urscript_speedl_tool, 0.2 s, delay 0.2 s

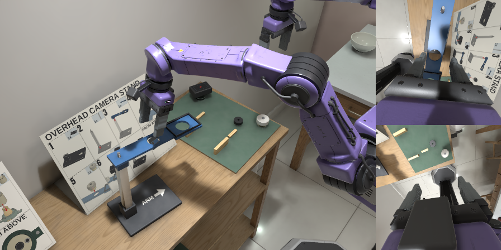R 277 639 1003, 0 100 0, 76 0 65, 94. L -99 696 718, -19 97 -15, -62 0 78, 60. Camera 1024, 0 70 72, 100 0 0

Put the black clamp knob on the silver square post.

speedl(in_tool([0.000, 0.000, 0.000, 0.00, 0.00, 0.00]), a=5) # right
rq_move(0) # right
speedl(in_tool([-0.101, 0.023, -0.009, -0.01, -0.10, 0.00]), a=5) # left
rq_move(93) # left
